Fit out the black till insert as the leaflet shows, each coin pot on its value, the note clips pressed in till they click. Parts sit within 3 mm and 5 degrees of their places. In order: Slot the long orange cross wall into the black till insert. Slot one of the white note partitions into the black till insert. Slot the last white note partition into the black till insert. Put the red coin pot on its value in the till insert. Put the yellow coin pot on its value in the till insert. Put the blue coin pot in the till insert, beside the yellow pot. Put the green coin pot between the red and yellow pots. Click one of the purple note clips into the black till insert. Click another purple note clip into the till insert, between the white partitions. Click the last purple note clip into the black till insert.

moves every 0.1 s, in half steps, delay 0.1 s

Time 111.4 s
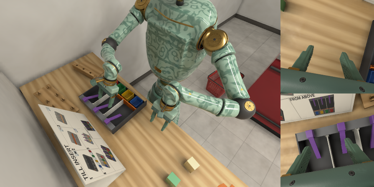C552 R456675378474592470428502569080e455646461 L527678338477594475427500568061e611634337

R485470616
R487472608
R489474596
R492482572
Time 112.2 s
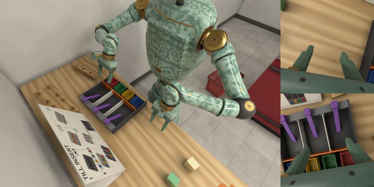C552 R453667407474592471428501570080e443642486 L527678338477594475427500568061e611634337

hold
hold
hold
hold
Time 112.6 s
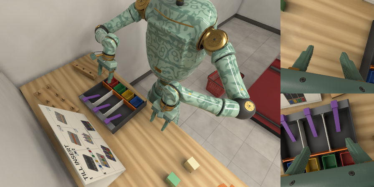C552 R453668407474592472428501570080e443641486 L527678338477594475427500568061e610634337

hold
hold
hold
hold
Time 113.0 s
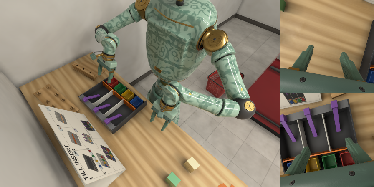C552 R453668407474592472428501570080e443641486 L527678338477594475427500568061e610634337

done
